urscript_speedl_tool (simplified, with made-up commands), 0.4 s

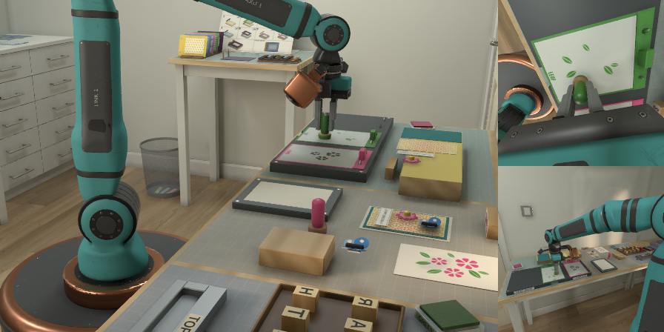R 189 366 1382, 0 100 0, 94 0 -33, 21. Base. Camera 422, 0 32 95, 100 0 0

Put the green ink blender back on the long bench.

speedl(in_tool([0.017, 0.022, -0.089, 0.00, 0.00, 0.00]), a=5)
rq_move(225)
set_base([0.000, 0.000, 0.000])
